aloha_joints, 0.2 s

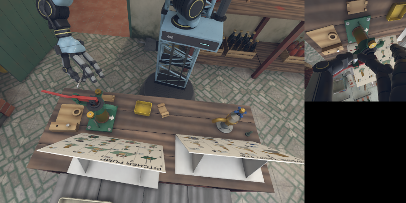R joints 45 32 -5 106 -130 -51 4, 610 -393 219, 46 33 -82, -10 94 32, 9, tips 0 -17 175, 30 95 177, 0 15 177, -30 94 176. Torso joints 530. Base. Camera 964 27 780, -50 -10 -86, -27 96 5
[0.786, 0.562, -0.086, 1.844, -2.265, -0.896, 0.070, 0.06, 0.000, -0.017, 0.175, 0.030, 0.095, 0.177, 0.000, 0.015, 0.177, -0.030, 0.094, 0.176, 0.530, 0.000, 0.000, 0.000]

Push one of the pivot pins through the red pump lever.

[0.811, 0.607, -0.051, 1.816, -2.229, -0.922, -0.017, 0.00, 0.000, 0.000, 0.167, 0.030, 0.095, 0.177, 0.000, -0.015, 0.163, -0.030, 0.094, 0.176, 0.531, 0.000, 0.000, 0.000]
